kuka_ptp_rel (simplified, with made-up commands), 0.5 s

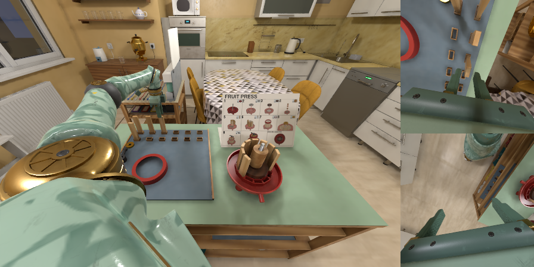R joints 132 59 -94 115 -112 133 -169, 390 -271 378, 0 0 -100, 0 100 0, 110. L joints 91 80 -88 48 -120 103 76, 383 721 157, 0 0 -100, 64 76 0, 30. Torso joints 309. Base. Head 50 40. Camera 132 65 564, 49 59 -64, 76 -64 0

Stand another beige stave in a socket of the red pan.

R: PTP_REL {A1 0.02, A2 0.04, A3 0.01, A4 0.05, A5 0.01, A6 0.01, A7 0.00}
L: PTP_REL {A1 -5.64, A2 -1.03, A3 0.19, A4 -1.48, A5 5.70, A6 -6.21, A7 1.94}
